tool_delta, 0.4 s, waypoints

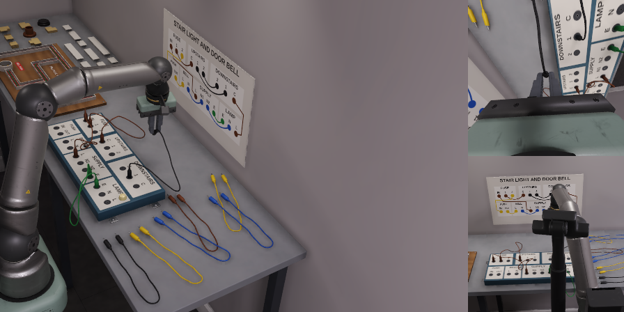R -162 996 1472, -6 99 13, -90 0 -43, 12. Base. Camera 1168, 5 59 80, 100 -9 0

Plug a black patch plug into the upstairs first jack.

R432564518500534460488 B500500500
